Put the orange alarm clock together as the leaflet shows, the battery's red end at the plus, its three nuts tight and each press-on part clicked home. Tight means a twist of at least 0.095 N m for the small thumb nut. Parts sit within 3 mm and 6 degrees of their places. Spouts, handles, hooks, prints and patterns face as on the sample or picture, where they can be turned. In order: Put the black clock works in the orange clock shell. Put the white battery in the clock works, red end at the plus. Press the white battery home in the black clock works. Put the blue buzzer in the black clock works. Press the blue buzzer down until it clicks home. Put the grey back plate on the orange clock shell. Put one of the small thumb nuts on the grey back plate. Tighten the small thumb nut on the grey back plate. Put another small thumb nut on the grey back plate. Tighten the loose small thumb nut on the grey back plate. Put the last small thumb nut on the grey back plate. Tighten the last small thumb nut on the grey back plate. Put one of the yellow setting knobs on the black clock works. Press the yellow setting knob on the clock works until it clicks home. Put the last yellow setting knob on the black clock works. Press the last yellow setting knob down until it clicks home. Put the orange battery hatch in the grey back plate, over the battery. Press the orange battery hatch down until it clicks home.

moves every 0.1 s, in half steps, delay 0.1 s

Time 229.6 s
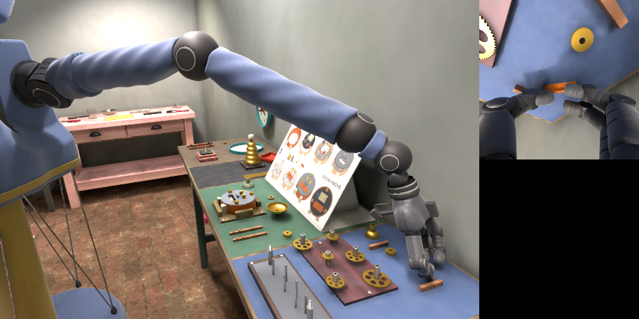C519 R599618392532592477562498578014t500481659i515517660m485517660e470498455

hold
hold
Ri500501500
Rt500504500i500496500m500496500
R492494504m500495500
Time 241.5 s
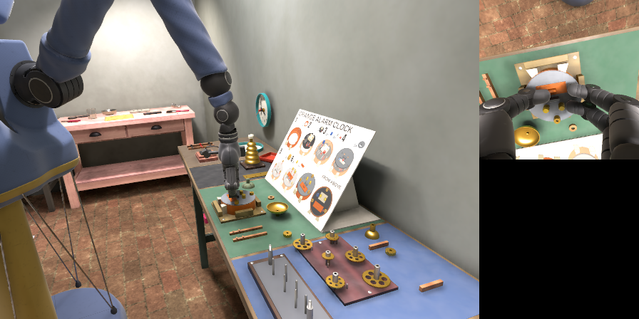C519 R487605482500600505495496600048t500459665i515529661m485529660e435420462

R488458493t500498497
R488456493t500513495m500503501
R488458493497500500500t500516496
R491460493
R491462493
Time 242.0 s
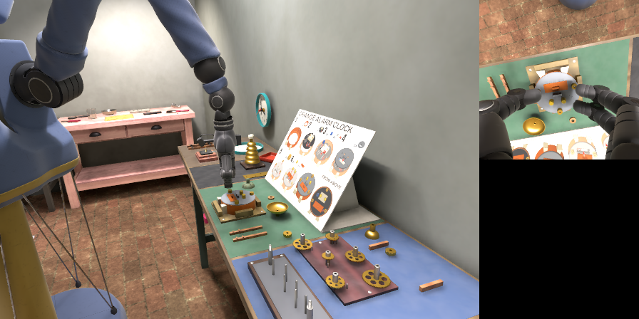C519 R484594479500600503495497600051t500462661i515535661m485535661e426412463

R491462493497500500500t500501500
R489462491t500501499
R491468493499500502500
R491478495499500502500
hold
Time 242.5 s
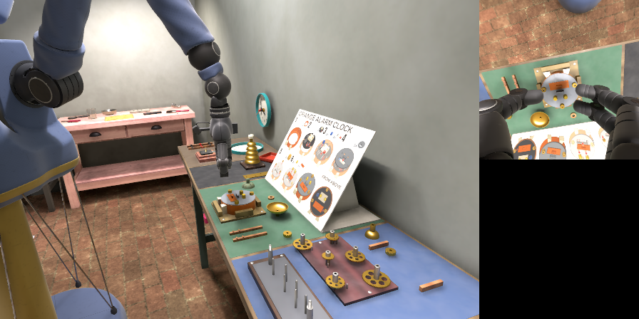C519 R482586477500600501495499600050t500463660i515535661m485535662e419406465

R497496500
hold
hold
hold
hold
